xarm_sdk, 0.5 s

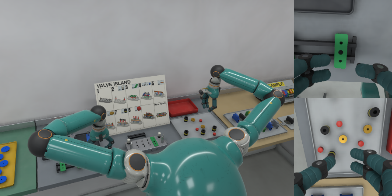R 434 -335 156, 0 0 -100, 100 1 0, 22, tips 0 -20 145, 12 19 146, -12 19 147. L 376 299 58, -1 0 -100, 1 -100 0, 33, tips 0 26 129, 12 -24 131, -12 -24 131. Base. Camera -485 438 982, 76 -32 -57, -35 -94 7
right.set_servo_cartesian([434.1, -334.5, 156.5, 180.0, -0.1, 90.9])
right.set_gripper_position(147)
right.move_thumb(0.0, -20.0, 145.0)
right.move_index(11.5, 19.0, 146.4)
right.move_middle(-11.5, 19.0, 146.7)
left.set_servo_cartesian([375.9, 299.3, 58.2, 179.9, 0.3, 0.3])
left.set_gripper_position(221)
left.move_thumb(0.0, 25.6, 129.2)
left.move_index(11.5, -24.3, 130.7)
left.move_middle(-11.5, -24.2, 130.6)
base.move(0.0, 0.0, 0.0)

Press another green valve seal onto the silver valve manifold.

right.set_servo_cartesian([434.4, -335.0, 156.2, 180.0, -0.1, 90.9])
right.set_gripper_position(151)
right.move_thumb(0.0, -20.7, 145.2)
right.move_index(11.5, 19.5, 146.6)
right.move_middle(-11.5, 18.7, 146.8)
left.set_servo_cartesian([376.1, 302.5, 49.7, 180.2, 0.3, 0.4])
left.set_gripper_position(224)
left.move_thumb(0.0, 26.3, 129.3)
left.move_index(11.5, -24.1, 130.5)
left.move_middle(-11.5, -24.1, 130.6)
base.move(-0.2, -0.2, 0.0)
